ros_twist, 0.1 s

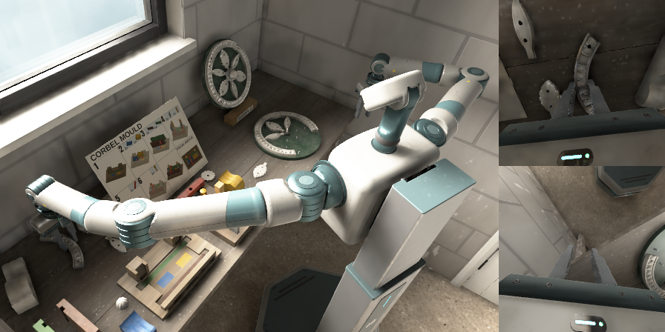R 485 -481 88, 0 0 -100, 30 96 0, 41. L 496 822 13, 0 0 -100, -39 92 0, 30. Base. Camera -373 756 1116, 57 -42 -71, -53 -84 7

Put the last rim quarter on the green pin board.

right_twist: {linear: {x: 0.000, y: 0.000, z: 0.000}, angular: {x: 0.00, y: 0.00, z: 0.00}}
right_gripper: {position: 0.041}
left_twist: {linear: {x: -0.001, y: 0.002, z: 0.100}, angular: {x: 0.00, y: 0.00, z: 0.00}}
left_gripper: {position: 0.000}
cmd_vel: {linear: {x: 0.000, y: 0.000}, angular: {z: 0.00}}
